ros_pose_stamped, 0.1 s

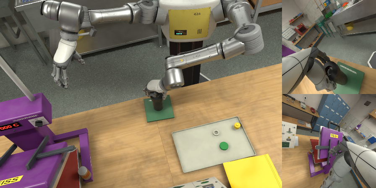R 631 -477 504, 0 0 -100, 87 -50 0, 104, tips 9 -10 133, 25 112 135, 7 113 135, -11 113 131. L 506 -180 142, 1 1 -100, 37 93 1, 61, tips 12 -10 134, 26 -87 136, 6 -88 136, -11 -43 71. Camera 1267 -86 1321, -54 -12 -83, -5 99 -12
right_pose: {position: {x: 0.6312, y: -0.4766, z: 0.5045}, orientation: {x: 0.866, y: 0.500, z: -0.001, w: 0.002}}
right_gripper: {position: 0.1037}
right_thumb: {thumb_x: 0.0088, thumb_y: -0.0100, thumb_z: 0.1331}
right_index: {index_x: 0.0249, index_y: 0.1122, index_z: 0.1349}
right_middle: {middle_x: 0.0065, middle_y: 0.1127, middle_z: 0.1353}
right_ring: {ring_x: -0.0114, ring_y: 0.1131, ring_z: 0.1313}
left_pose: {position: {x: 0.5061, y: -0.1800, z: 0.1419}, orientation: {x: 0.187, y: 0.982, z: 0.004, w: 0.006}}
left_gripper: {position: 0.0611}
left_thumb: {thumb_x: 0.0119, thumb_y: -0.0100, thumb_z: 0.1339}
left_index: {index_x: 0.0255, index_y: -0.0870, index_z: 0.1359}
left_middle: {middle_x: 0.0065, middle_y: -0.0877, middle_z: 0.1355}
left_ring: {ring_x: -0.0107, ring_y: -0.0433, ring_z: 0.0709}

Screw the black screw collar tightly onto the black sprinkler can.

right_pose: {position: {x: 0.6301, y: -0.4794, z: 0.5041}, orientation: {x: 0.866, y: 0.500, z: 0.000, w: 0.001}}
left_pose: {position: {x: 0.5057, y: -0.1810, z: 0.1418}, orientation: {x: 0.405, y: 0.914, z: 0.003, w: 0.001}}
left_gripper: {position: 0.0437}
left_thumb: {thumb_x: 0.0144, thumb_y: -0.0453, thumb_z: 0.1279}
left_index: {index_x: 0.0241, index_y: -0.0672, index_z: 0.1324}
left_middle: {middle_x: 0.0065, middle_y: -0.0699, middle_z: 0.1311}
left_ring: {ring_x: -0.0107, ring_y: -0.0433, ring_z: 0.0680}
